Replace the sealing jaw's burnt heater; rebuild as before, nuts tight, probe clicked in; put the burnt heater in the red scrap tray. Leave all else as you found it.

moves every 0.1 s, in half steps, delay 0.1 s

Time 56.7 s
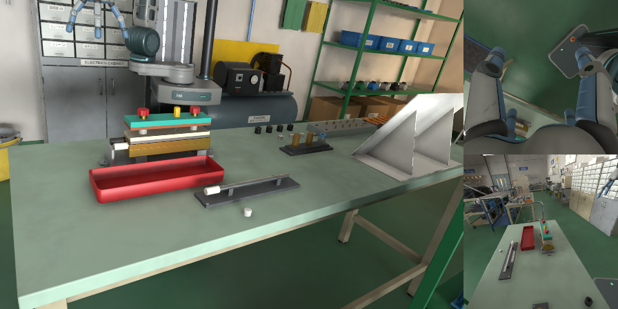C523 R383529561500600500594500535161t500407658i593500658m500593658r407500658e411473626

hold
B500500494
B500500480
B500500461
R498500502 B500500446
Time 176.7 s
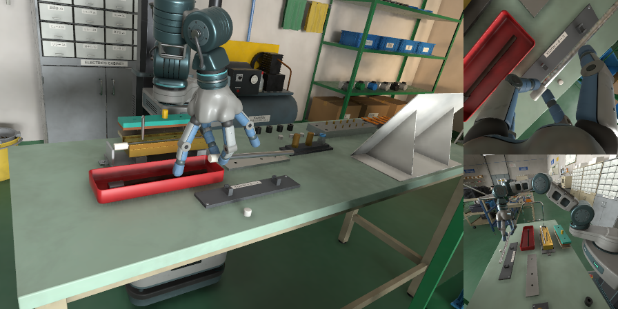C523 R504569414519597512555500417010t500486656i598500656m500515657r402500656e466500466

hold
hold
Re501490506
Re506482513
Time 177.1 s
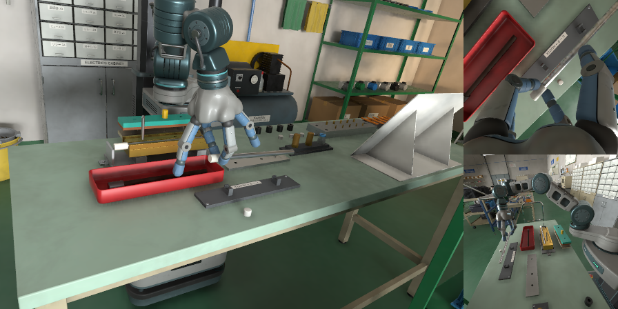C523 R504569414519597512555500417010t500486656i598500656m500515657r402500656e466500466

Re512478514
R493494505
R474482514e490472525
R454470525e474462537
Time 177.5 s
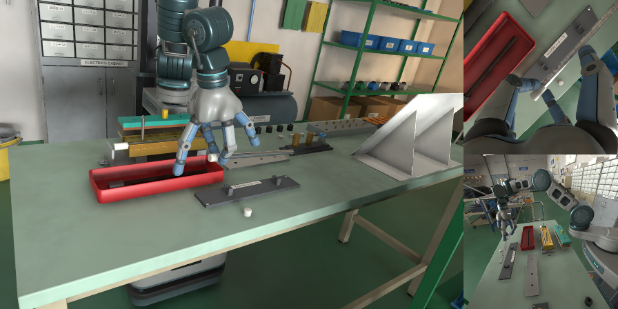C523 R503568415519597513555500417010t500486656i598500656m500515657r402500656e467496468

R445464532500500502500e461462543
R442462534500500502500
R440464533
R440468535500500500500
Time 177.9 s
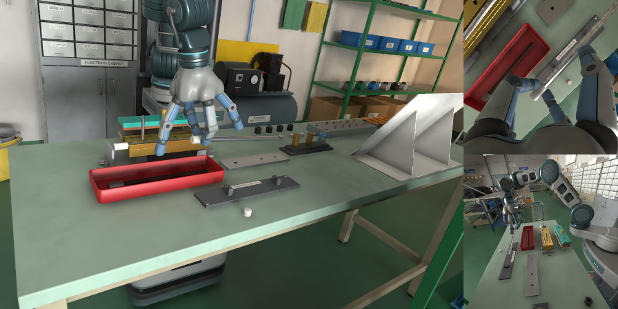C523 R491561421518598511555500416010t500486656i598500656m500515657r402500656e461488476

R438476537
R434482536
R434490536
R436496537
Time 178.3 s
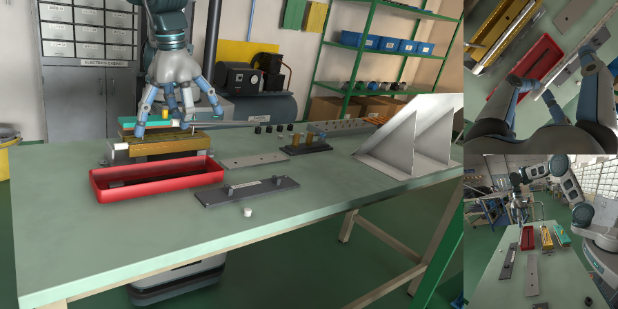C523 R478556428518598511555499416010t500486656i598500656m500515657r402500656e452482485

R434500536
R434500536
R434500536
R434498536
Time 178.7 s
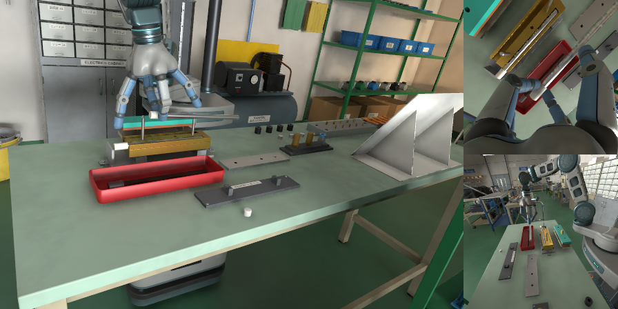C523 R464556436518598511555499416010t500486656i598500656m500515657r402500656e444478494

R434500536
R434500536
R434500536
R434500536500502500500t500531478m500454456
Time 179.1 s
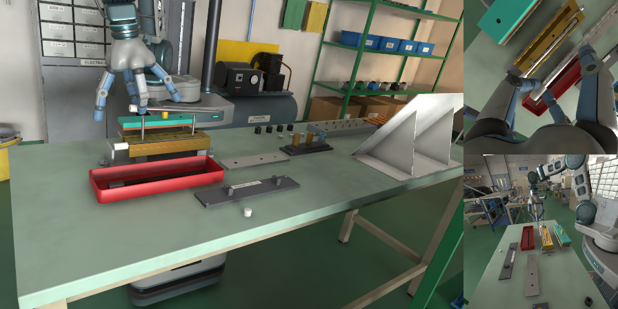C523 R450556443518598511555499416010t500486656i598500656m500515657r402500656e438476503

R434502536
R440506533498500500500
R460520522493500495500e471498532
R482536511487498490500
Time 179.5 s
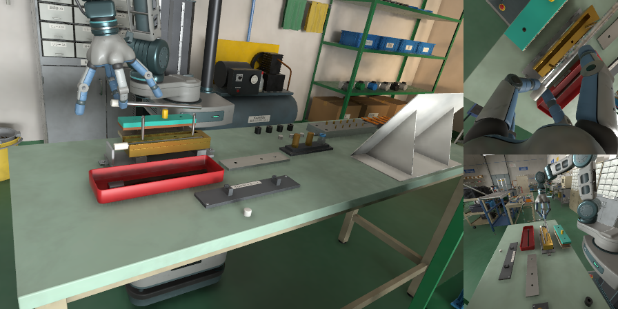C523 R438557450518598509554498416010t500486656i598500656m500515657r402500656e432474511

R493542505485498490500
R500542502483498489500
R500540502483500489500
R498538502484500487500
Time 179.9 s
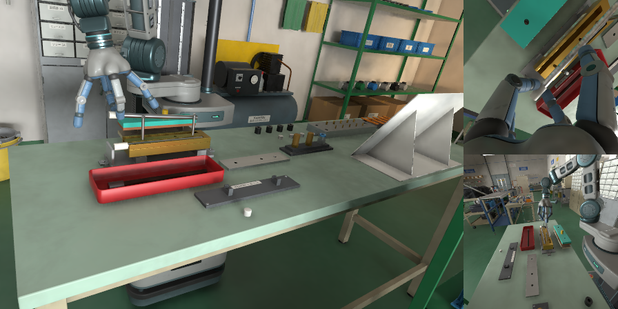C523 R437566451525597498555484418010t500486656i598500656m500515657r402500656e428474515

R500536502485500490500
R500530502489498492500
R500516502493500495500
hold
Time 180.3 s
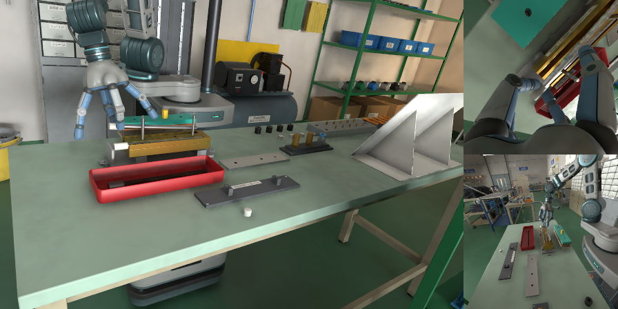C523 R437573451531594490554473420010t500486656i598500656m500515657r402500656e425474517

hold
R500506500498500500500
R500512502494500499500
R499514504492500497500
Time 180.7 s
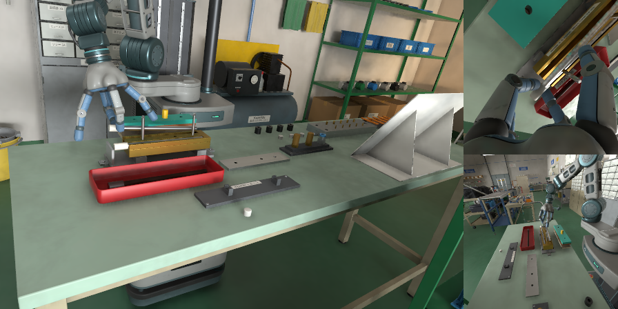C523 R437574451532594487554471421010t500486656i598500656m500515657r402500656e425474517

R500512502490500497500
R500512502491500495500
R502512502493500493500
R500512502495500493500
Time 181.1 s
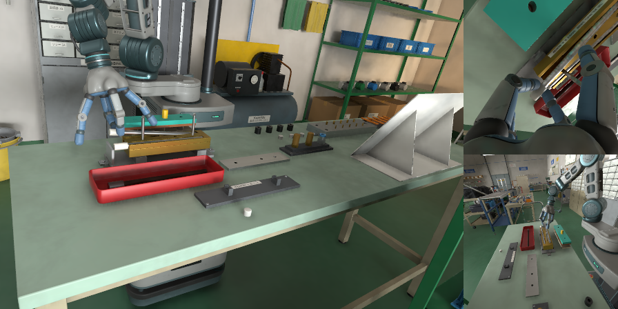C523 R437577451534592481553465423010t500486656i598500656m500515657r402500656e424474519

R500512502495500493500
R500510502495500491500
R500510502497500491500m500454455
R500512500499500494500
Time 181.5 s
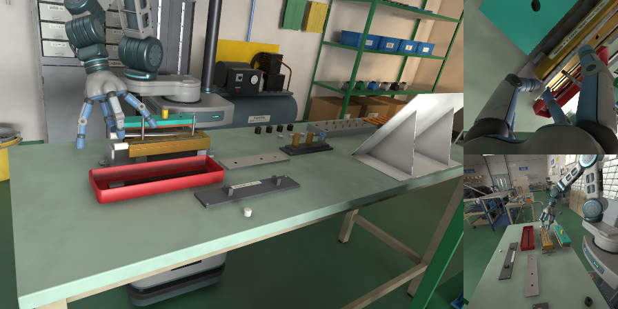C523 R437579451539589478551459424010t500486656i598500656m500515657r402500656e421475518

R502514500499498494500
R500514502499498494500
R500512500501500494500
R500506500
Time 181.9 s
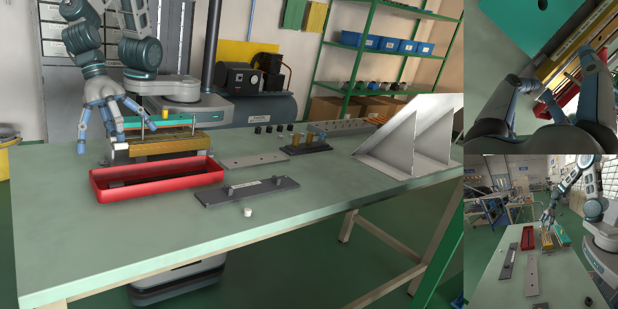C523 R437582451543588478550456425010t500486656i598500656m500515657r402500656e419476515

R500502500500500498500
hold
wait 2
Rt500517491m500472481
Rt500501500m500500499
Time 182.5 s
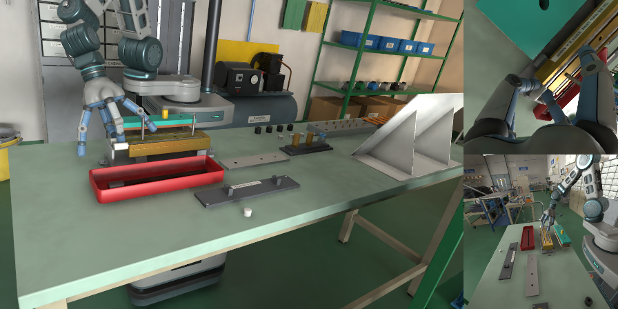C523 R437583451544587478549456425010t500485656i598500656m500515657r402500656e418477514

R500500500t500498500m500502500
Rt500497500m500503500
hold
R498498500
R491484505
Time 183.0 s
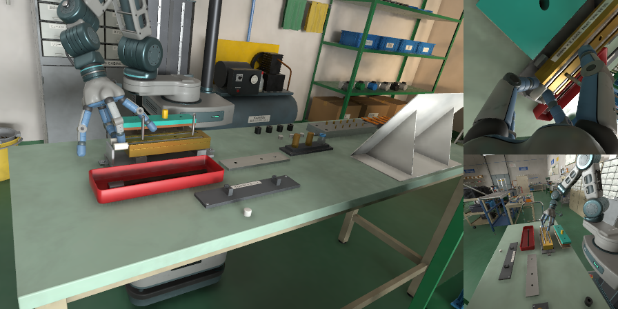C523 R437583451544587478549456425017t500482657i598500656m500518657r402500656e418477514

R484468510500500502500
R484454512503500507500t500499500i510500495m500501500r490500495
R486448512507502509500t500498500i515500491m500502500r485500491
R495450509510502516500i515500491r485500491
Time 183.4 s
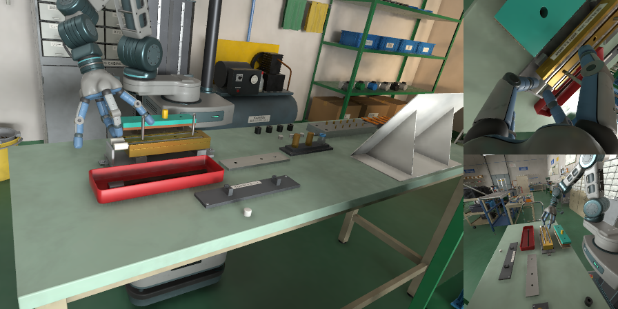C523 R434577453542588478550458424018t500482657i599500655m500519657r401500655e419475519

R503458509513502522500t500498500i514500490r487500491
R511462506514502526500i511500492m500501501r487500490
R513464506516502529500i509500494
R515464506518502531500i506500496r493500494
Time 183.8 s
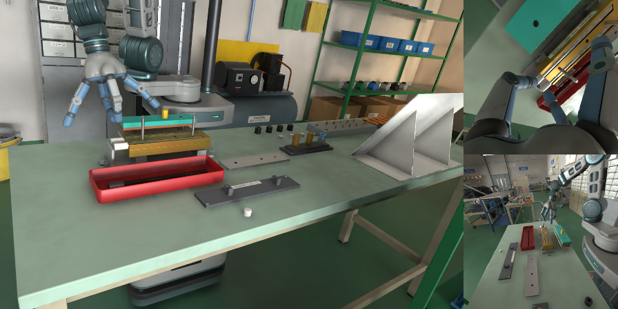C523 R434568455529595485553471421022t500479657i616500644m500520657r384500645e426473526

R516464504518504531500i505500496
R516466504518504531500r498500498
R513470506514502526500
R512482504509500518500
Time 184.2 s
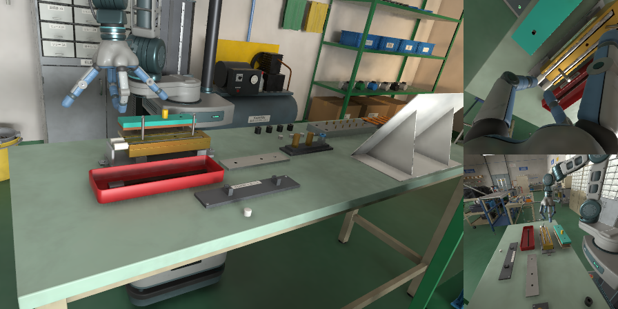C523 R436561457508600496555492417023t500479657i623500639m500521658r377500639e433472527

hold
hold
R498500500
hold
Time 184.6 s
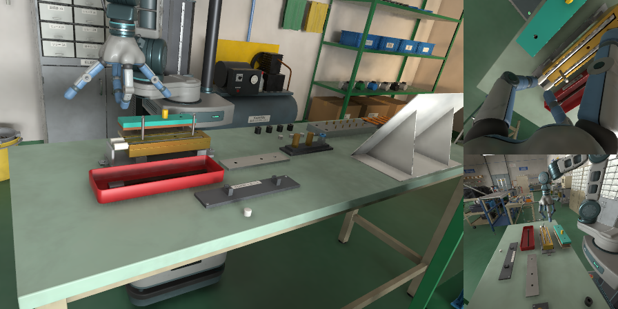C523 R437558457500600500555500417023t500479657i624500638m500521658r376500638e436472526

hold
Rt500499501m500501500
Rt500489504i496500503m500511503r504500503
Rt500466508i487500511m500534507r513500511
Rt500447504i476500516m500557504r523500516
Rt500444497i474500516m500562497r526500516
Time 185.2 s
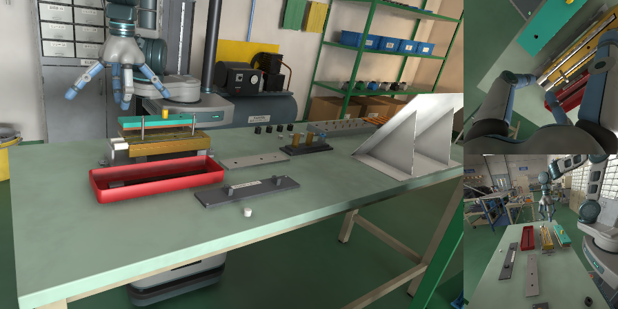C523 R437558457500600500555500417045t500467662i620500641m500531661r380500641e435472526

Rt500458493i480500511m500545493r520500511
Ri489500505
hold
hold
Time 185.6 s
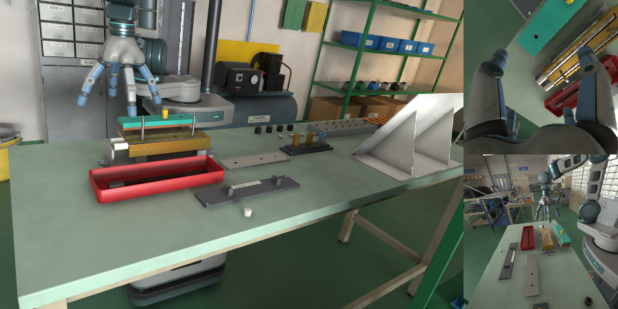C523 R437558457500600500555500417161t500409659i595500657m500590659r405500657e435472526

R533500507500508500500t500505499i494500500m500495499r507500500
R569500512500516500500t500512500i488500500m500489500r513500500e511500510
R594500518500522500500m500489500e515500508
R602500520500524500500t500511500i489500500m500489500r510500500
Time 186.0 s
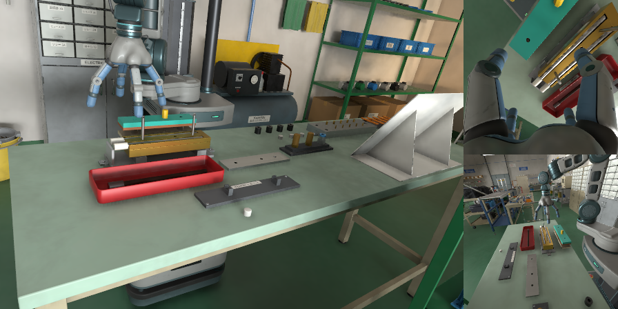C523 R444558458500600500551500414157t500412658i589500658m500588658r412500658e437472527

R608502520500526500500t500511500i489500500m500489500r511500500
R612502521500526498500t500511500i489500500m500489500r511500500
R610500521500526498500t500511500i489500500m500489500r511500500
R608500520500524498500t500511500i489500500m500489500r510500500
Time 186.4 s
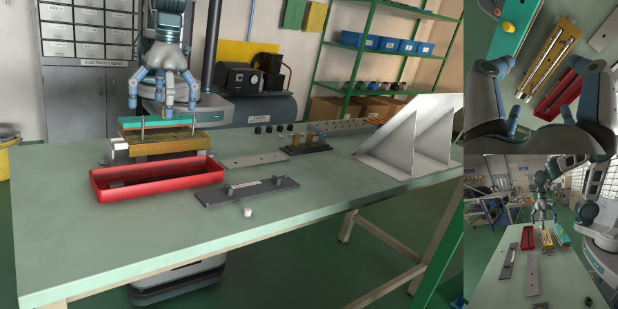C523 R466558463499600500534500406129t500427658i575500658m500575658r425500658e442472528

R608500520500524498500t500511500i489500500m500489500r511500500
R608500520500524498500t500511500i489500500m500489500r511500500
R608500520500526500500t500504500i490500500m500490500r511500500
R610500521500526500500t500504500i496500500m500496500r504500500
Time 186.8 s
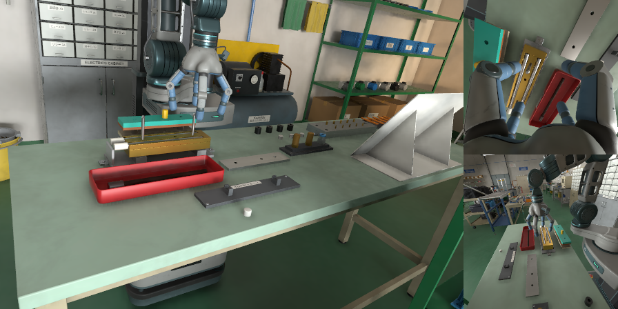C523 R488558467500600500516500401103t500440658i563500658m500562658r437500658e450472524

R608502520500526498500i496500500m500496500r504500500
R608500520500526498500t500507499i491500499m500491499r508500499
R608502520500526498500t500501500i498500500m500498500r502500500
R606508520500524498500e565502471
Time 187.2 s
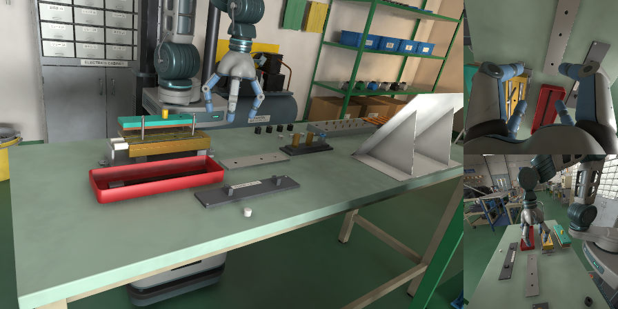C523 R511559471499600500497500400092t500445658i556500658m500555658r444500658e462472519

R590530518500520498500t500498500m500503500r498500500
R571552513500516498500
R544564507500510498500
R518560503
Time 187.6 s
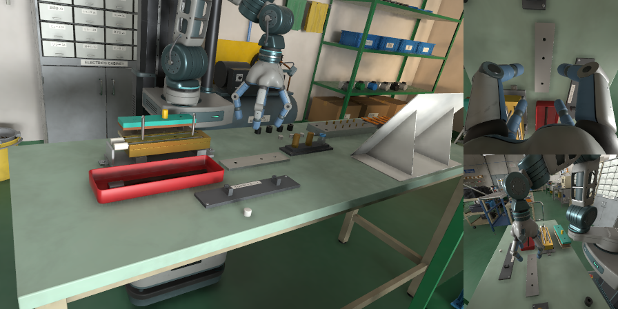C523 R530564475500600500482500402091t500445658i555500658m500555658r445500658e476473514

R500538500
hold
hold
hold
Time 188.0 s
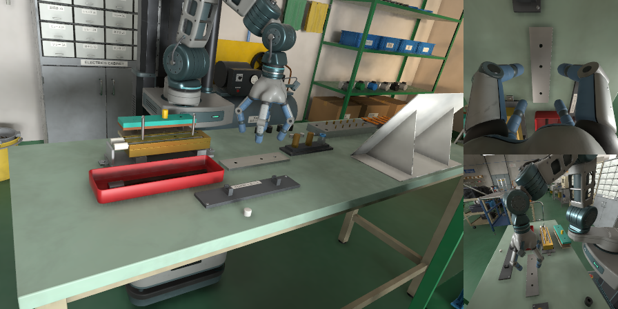C523 R533573475500600500480500402092t500445657i555500658m500555658r445500658e480474511

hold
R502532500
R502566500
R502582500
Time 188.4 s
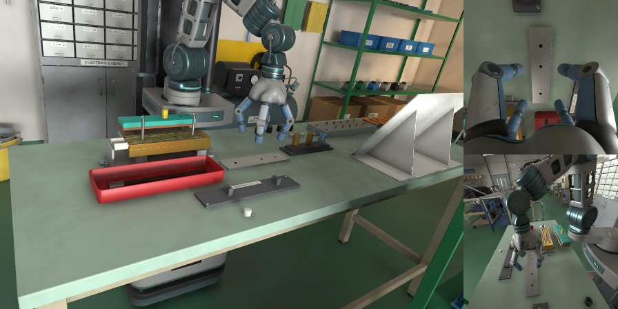C523 R533575475500600500480500402092t500445657i555500658m500555658r445500658e481474511

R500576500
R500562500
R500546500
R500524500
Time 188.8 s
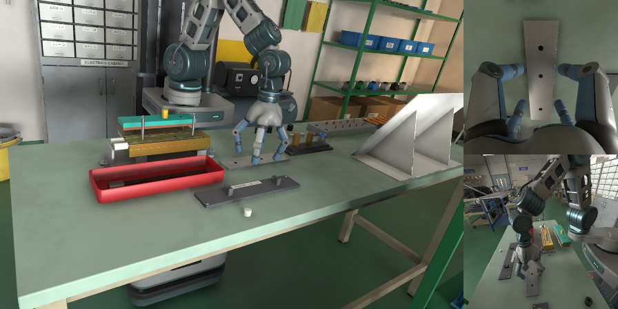C523 R533591475500600501480501402092t500445657i555500658m500555658r445500658e489477505

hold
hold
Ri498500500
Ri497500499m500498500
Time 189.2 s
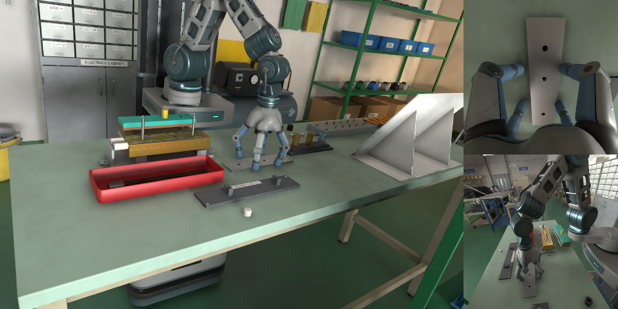C523 R534593475501600499480499402093t500445657i558500658m500557657r445500658e491477505

hold
R493490507i496500499
R493464507m500497500
R493438505i495500500
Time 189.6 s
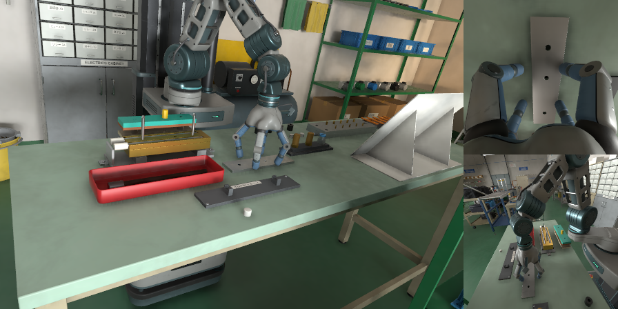C523 R534592475501600499480500402095t500445657i558500657m500558657r445500658e490477505

R498422502i498500501m500498500
R500424500i501500501
R500436500m500501500
R500456500i501500500
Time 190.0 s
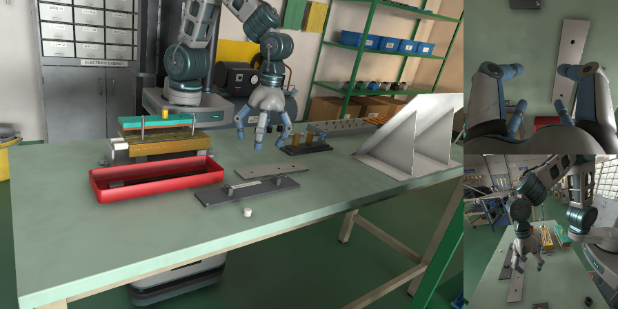C523 R533577476501600500480500402091t500445657i555500658m500555657r445500658e483474510

R500478500
hold
hold
hold
R515500482500502502500
